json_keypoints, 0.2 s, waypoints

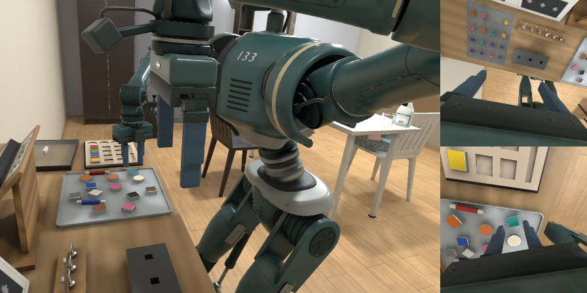R 309 -268 49, -1 1 -100, -93 -36 0, 39. L 333 317 309, 0 0 -100, 0 -100 0, 110. Base. Camera 428 661 455, -38 -86 -34, -92 37 9
{"right": {"points": [309.8, -268.9, 168.9, 336.5, -257.2, 48.9, 281.7, -278.4, 49.0]}, "left": {"points": [332.7, 316.5, 429.3, 332.8, 251.5, 309.3, 332.7, 381.5, 309.3]}, "base": [0.0, 0.0, 0.000]}

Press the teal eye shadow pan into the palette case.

{"right": {"points": [309.9, -269.1, 165.4, 336.5, -257.4, 45.3, 281.8, -278.6, 45.4]}, "left": {"points": [332.7, 316.4, 429.2, 332.9, 251.4, 309.2, 332.7, 381.4, 309.2]}}
